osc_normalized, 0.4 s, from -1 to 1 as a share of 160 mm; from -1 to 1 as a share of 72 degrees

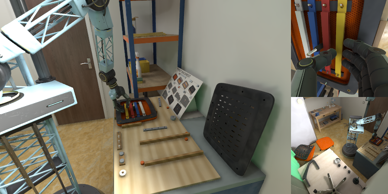R 39 610 61, 19 25 -95, -60 -74 -31, 14, tips 0 -19 176, 30 18 178, 0 18 179, -30 17 178. Base. Camera 798 -8 588, -60 68 -43, 77 64 -5

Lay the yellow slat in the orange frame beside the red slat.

[0.030, 0.065, 0.269, 0.006, 0.026, -0.079, 0.86, 0.000, 0.003, -0.006, 0.000, -0.017, 0.001, 0.000, -0.008, -0.006, 0.000, 0.000, 0.000, 0.000, 0.000, 0.000]
